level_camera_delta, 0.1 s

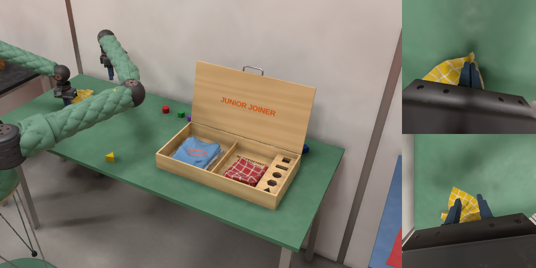R -478 970 1983, 0 100 0, 10 0 -99, 36. L -715 1127 1905, 0 100 0, -97 0 23, 2. Base. Camera 1172, 0 56 83, 100 0 0

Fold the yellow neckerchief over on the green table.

R500500500 L499502475500487500502 B500500500
